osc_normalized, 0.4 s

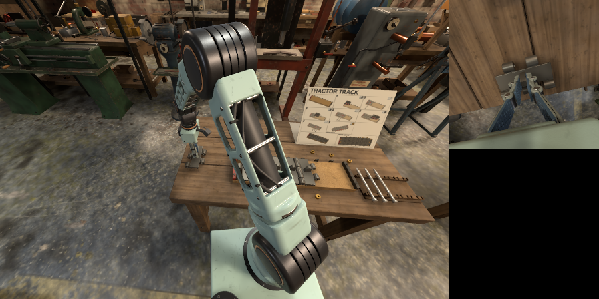R 483 240 41, -1 0 -100, -99 14 1, 13. Base. Camera -4 129 641, 64 -5 -77, -8 -100 0

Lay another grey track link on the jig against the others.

[-0.009, -0.042, 0.326, 0.000, 0.000, 0.000, 1.00, 0.000, 0.000, 0.000]
